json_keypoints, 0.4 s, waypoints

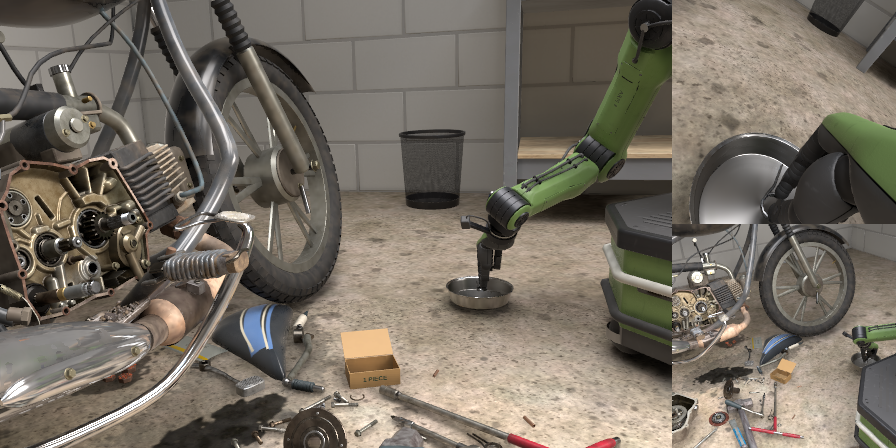R 245 -448 57, 7 -6 -100, -56 -83 1, 0, tips 15 40 125, 16 61 126, 7 44 67, -10 41 60. Camera 1140 579 519, -45 -86 -23, -88 47 -4
{"arm": {"points": [235.7, -440.7, 176.7, 250.2, -439.8, 57.1, 239.0, -456.4, 57.3], "thumb": [15.0, 40.0, 124.7], "index": [16.0, 60.6, 125.6], "middle": [6.6, 43.6, 67.0], "ring": [-10.2, 41.3, 60.0]}}

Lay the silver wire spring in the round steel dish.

{"arm": {"points": [239.1, -439.9, 155.2, 253.6, -441.2, 35.7, 240.1, -456.0, 35.9], "thumb": [15.7, 44.9, 123.0], "index": [16.5, 55.5, 123.9], "middle": [6.6, 43.6, 67.2], "ring": [-10.2, 41.3, 60.1]}}
